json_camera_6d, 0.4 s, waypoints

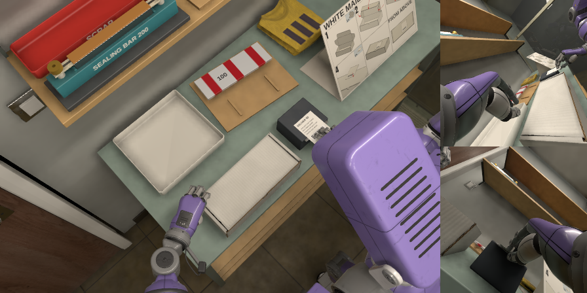R 314 -33 1211, -55 -41 73, -46 -57 -68, 1, tips 15 39 125, 24 55 126, 6 53 126, -10 41 66. L -43 148 1081, 25 -20 95, -21 94 26, 8, tips 15 -35 124, 21 -58 125, 4 -59 125, -13 -59 122. Base. Camera 1199, -8 -40 -92
{"right": {"position": [0.314, -0.033, 1.211], "rotation": [-0.692, 0.710, -0.131, -0.463, -0.575, -0.675], "gripper": 0.001, "thumb": [0.015, 0.039, 0.125], "index": [0.024, 0.055, 0.126], "middle": [0.006, 0.053, 0.126], "ring": [-0.010, 0.041, 0.066]}, "left": {"position": [-0.043, 0.148, 1.081], "rotation": [0.944, 0.267, -0.195, -0.213, 0.943, 0.257], "gripper": 0.008, "thumb": [0.015, -0.035, 0.124], "index": [0.021, -0.058, 0.125], "middle": [0.004, -0.059, 0.125], "ring": [-0.013, -0.059, 0.122]}, "base": [0.000, 0.000, 0.000]}

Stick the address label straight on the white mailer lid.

{"right": {"position": [0.313, -0.035, 1.208], "rotation": [-0.691, 0.711, -0.130, -0.465, -0.575, -0.673], "gripper": 0.000, "thumb": [0.020, 0.075, 0.104], "index": [0.018, 0.032, 0.115], "middle": [0.004, 0.034, 0.114], "ring": [-0.010, 0.041, 0.061]}, "left": {"position": [-0.044, 0.148, 1.081], "rotation": [0.944, 0.266, -0.195, -0.213, 0.943, 0.257], "gripper": 0.008, "thumb": [0.015, -0.035, 0.124], "index": [0.021, -0.058, 0.125], "middle": [0.004, -0.059, 0.125], "ring": [-0.013, -0.060, 0.122]}, "base": [0.000, 0.000, 0.000]}
